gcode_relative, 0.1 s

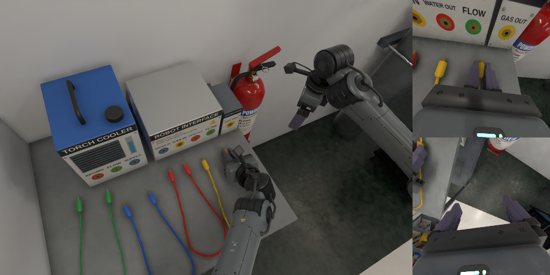R 616 -120 150, 1 3 -100, 59 -81 -2, 94. L 637 102 20, 83 -7 -55, -8 -100 1, 14. Base. Camera 341 380 774, 44 -27 -86, -45 -89 6

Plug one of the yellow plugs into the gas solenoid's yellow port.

T2 G91 G1 X1.0 Y-4.5 Z11.0 A0.5 B-0.1 C0.5 S0.5
